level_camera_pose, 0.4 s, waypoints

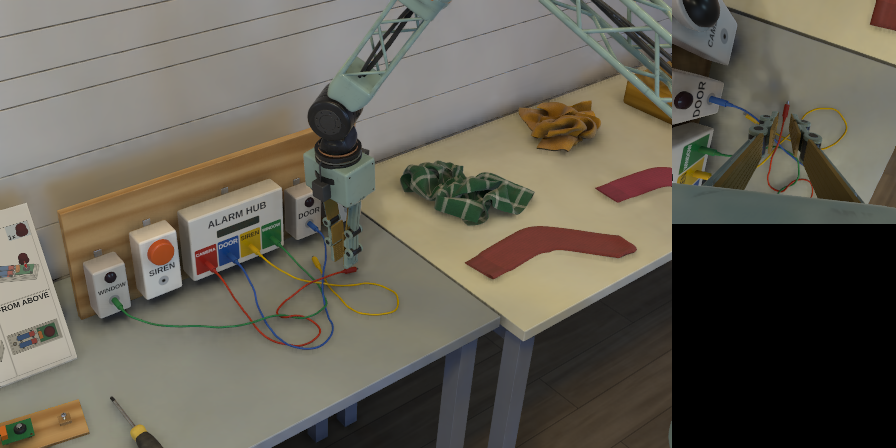R 27 1063 1465, 6 100 7, 71 0 -70, 23. Camera 1127, 1 56 83, 100 -1 0
R507766616506600507571500430023

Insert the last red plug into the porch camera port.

R507776617503600502563500423023
